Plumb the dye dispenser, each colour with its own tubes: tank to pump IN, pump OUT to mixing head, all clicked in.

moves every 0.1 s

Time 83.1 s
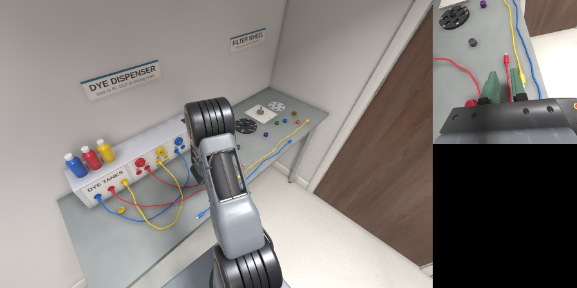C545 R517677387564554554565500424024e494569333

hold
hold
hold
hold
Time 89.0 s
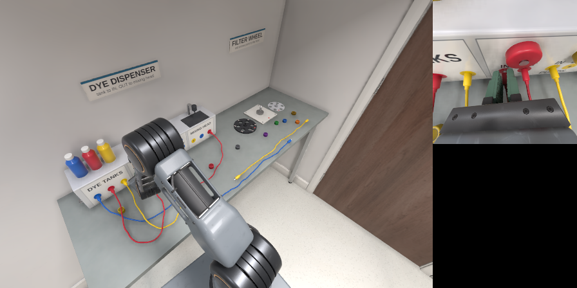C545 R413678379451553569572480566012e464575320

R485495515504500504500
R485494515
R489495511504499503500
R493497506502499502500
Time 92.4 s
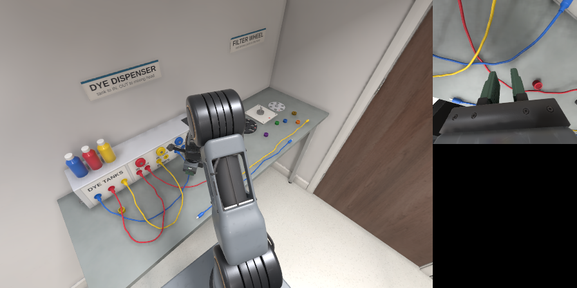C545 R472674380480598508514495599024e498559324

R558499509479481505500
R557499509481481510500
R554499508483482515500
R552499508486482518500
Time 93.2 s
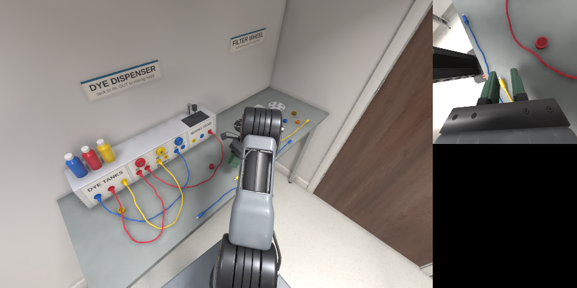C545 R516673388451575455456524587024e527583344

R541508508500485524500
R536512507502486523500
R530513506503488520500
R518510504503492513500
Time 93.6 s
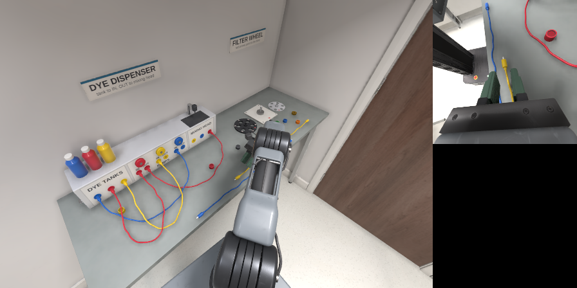C545 R531677391439557445435504576024e538605349

hold
hold
hold
R500500500
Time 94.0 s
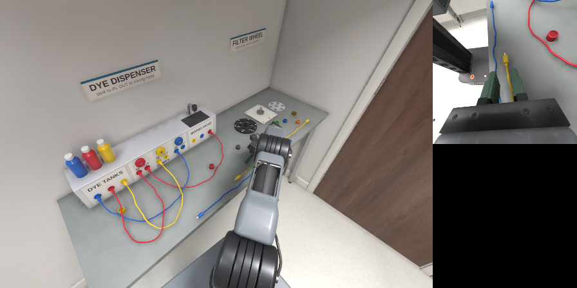C545 R533678391438555444433500574024e539609349

hold
R496502496
R487506489
R479511483500499500500
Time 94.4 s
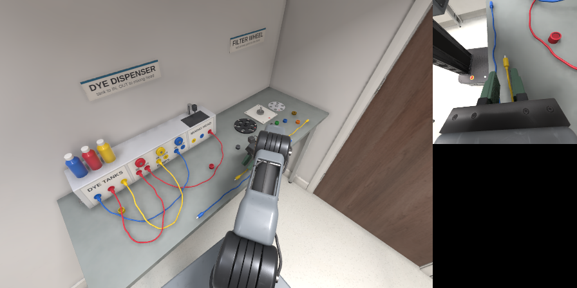C545 R530680388438555444433500574024e538606349

R475515480
R478516483500499500500
R486514489
R494510495
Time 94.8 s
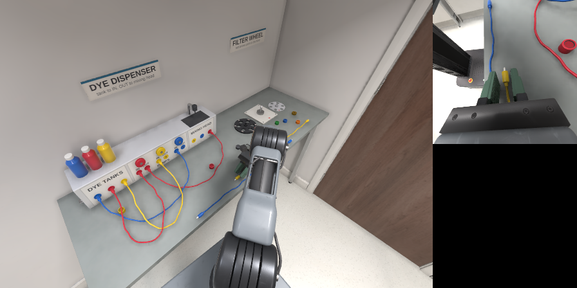C545 R522686382439555444432500574024e535602349

R498505498
hold
hold
R500500500500500500476
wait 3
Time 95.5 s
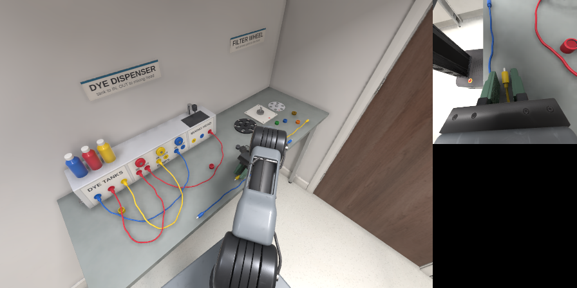C545 R522687382439555444432500574024e535602349

hold
hold
hold
hold
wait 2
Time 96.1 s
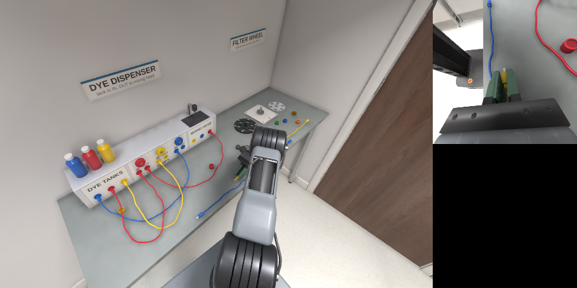C545 R522687382439555444432500574011e535602349

R494488501502507503500
R486476502503515507500
R478470503504521510500
R472473504504525511500
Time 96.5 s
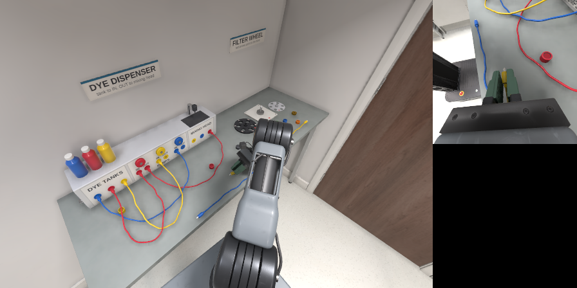C545 R515678383423550462451490587011e535593346

R466478504502528511500
R461483504500529511500
R455490504498529509500
R453495505496529507500
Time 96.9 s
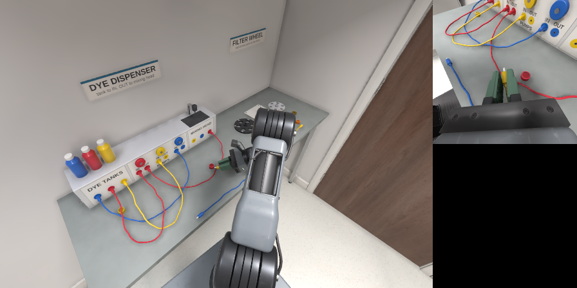C545 R498672385408539497491487599011e532581342

R450498504494529504500
R446499504492529502500
R444500503492528499500
R442501503492526496500
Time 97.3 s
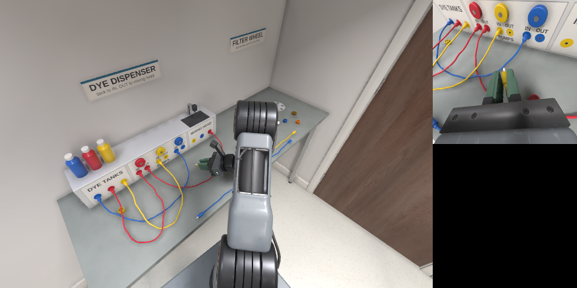C545 R477671386413540530531498595011e520574339

R442502504493524494500
R442504506494522493500
R445507513494522494500
R448509520494522495500
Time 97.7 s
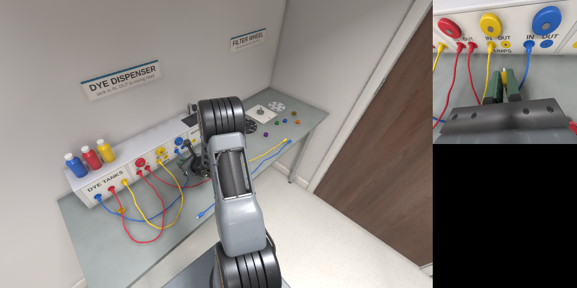C545 R454674390431551551560502580011e499569335

R458511524495520497500
R469511524496516499500
R482507517498510500500
R491502509
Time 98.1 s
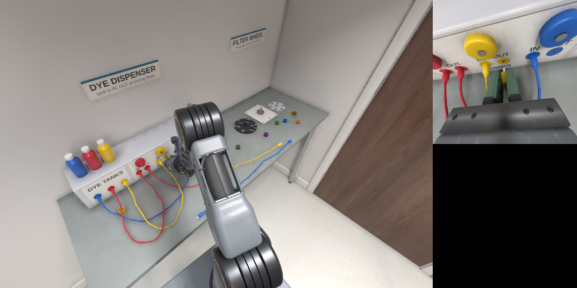C545 R444677398442555560574504568011e487573334

hold
hold
hold
R498501503
R496502505500501500500
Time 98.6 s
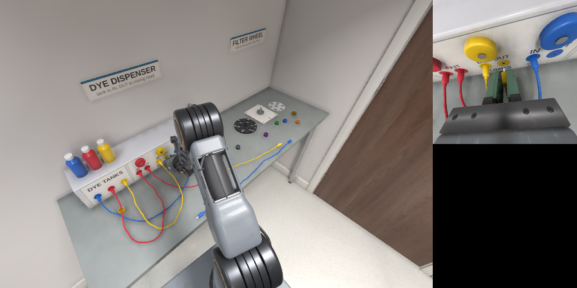C545 R443677399443555560574503567011e487573334

R495502505
R496500503
R497499503
R497500503
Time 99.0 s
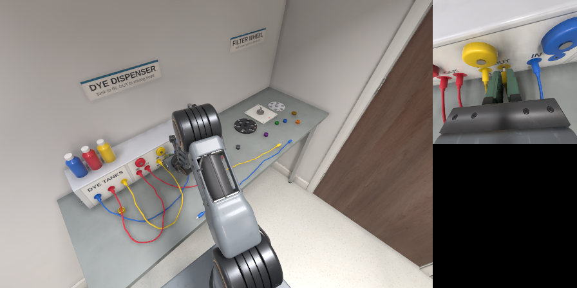C545 R441678401443555561575503566011e486574334

R496500504
R495498506501500501500
R492497509502499501500
R491497511503499502500
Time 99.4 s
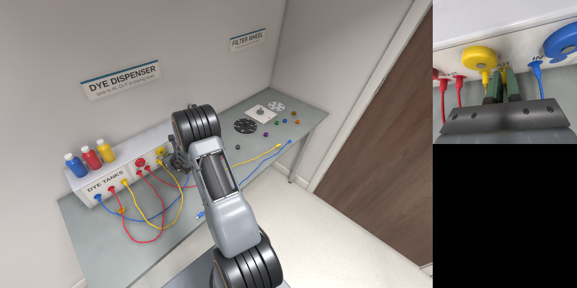C545 R440678402443556560574503567011e485575335

R490497513
R488496514
R487496515504500503500
R488496514
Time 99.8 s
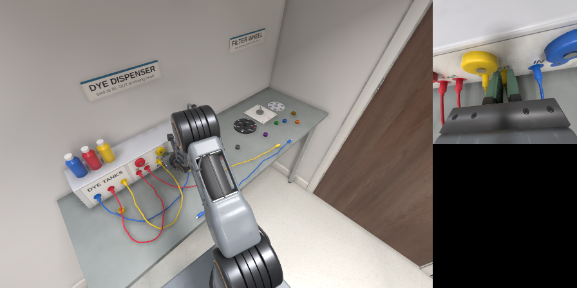C545 R438678403443556560574503567011e485576336

hold
R489497513
R494498508502500502500
R498500503501500501500
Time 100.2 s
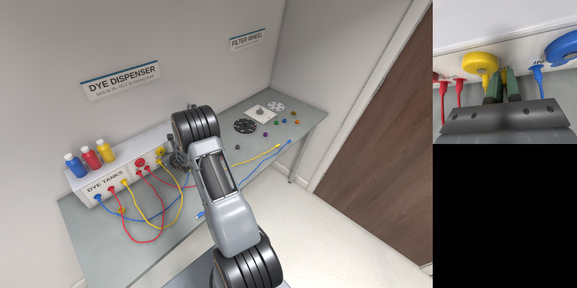C545 R438678403442555560574503567011e485576336

R500501500500500500500
R501501498
R501501499
hold
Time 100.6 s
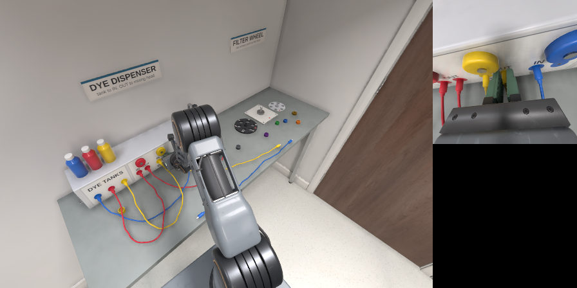C545 R439678402443555560574503567011e485575335

hold
R500501499499500499513
R499501500
R500501500
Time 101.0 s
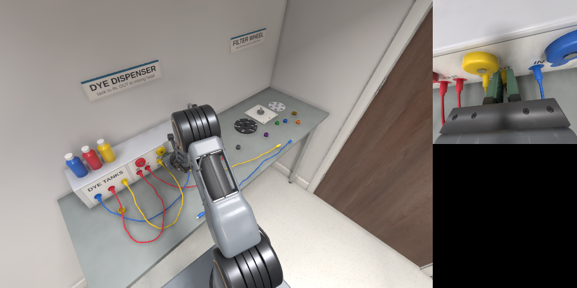C545 R439678403443556560574503567011e485575335

R500501500
hold
hold
hold
hold
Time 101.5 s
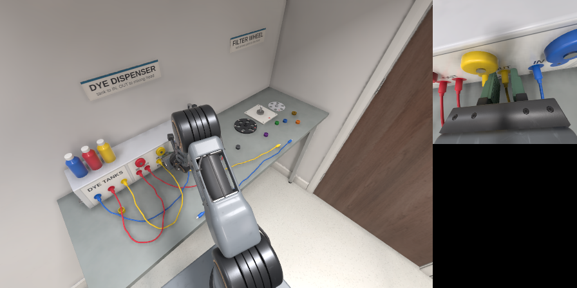C545 R439678403443556560574503567023e485575335

R511492491498501501500
R525486484494502501500
R543485486487508500500
R556490495481514499500
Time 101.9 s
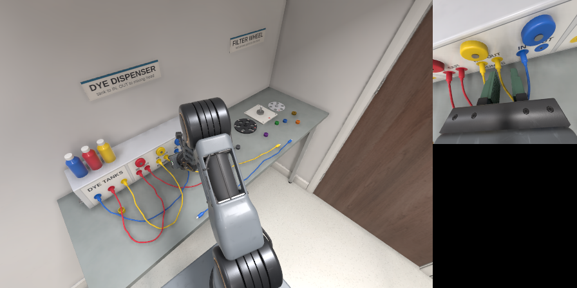C545 R452673398447563557579512560023e491568331

R564496505479519497500
R566500511481521496500
R566502516485524494500
R568502517488526492500
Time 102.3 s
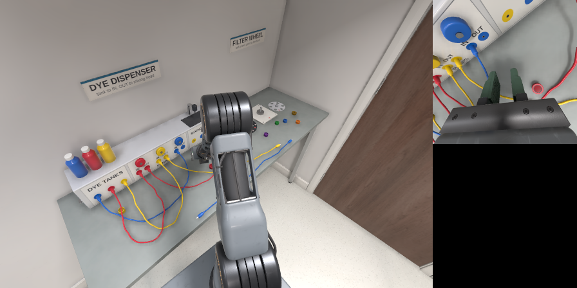C545 R478673402469579552594518530023e502563329

R567501517492527491500
R568500517494528491500
R568500517495529491500
R568500517496529491500
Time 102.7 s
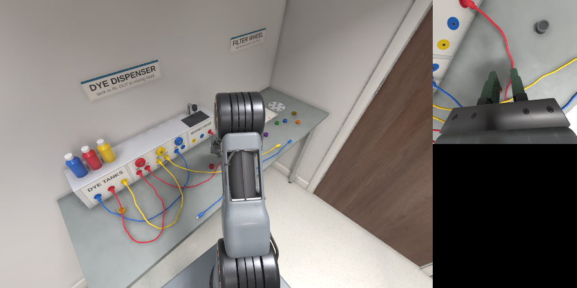C545 R506673409499586552599507490023e508563330

R568500517498529490500
R568499517501529490500
R566498516504528489500
R564497515507527489500
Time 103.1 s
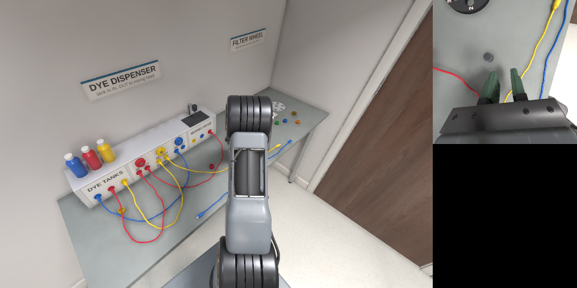C545 R533673415531583547588494453023e514567335

R561498515510526488500
R560500515513524487500
R559504515516522487500
R557508514518520488500
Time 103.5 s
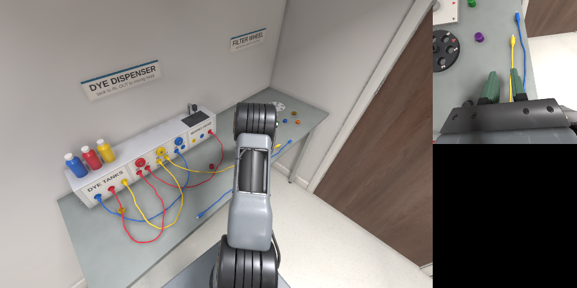C545 R557674421560566546566493425023e520576341

R547512512517516490500
R536513509515512491500
R520509506
R508503502504502498500
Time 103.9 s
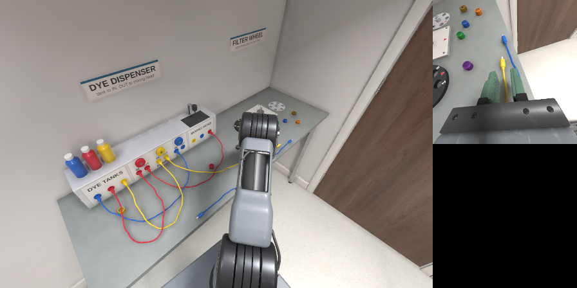C545 R570678424572552547555500416023e525587346

hold
hold
hold
hold
R508506508
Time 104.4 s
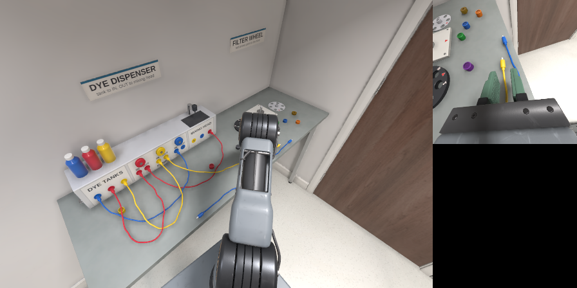C545 R570678425572551547555500416023e525587346

R517512516
R522518520
R521518519
R514516513
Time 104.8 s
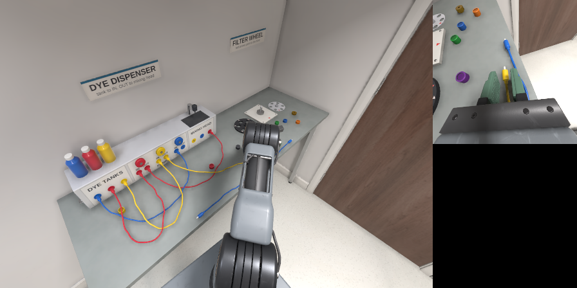C545 R578685432572551547555500416023e529598350

R508513507
R503507503
hold
hold
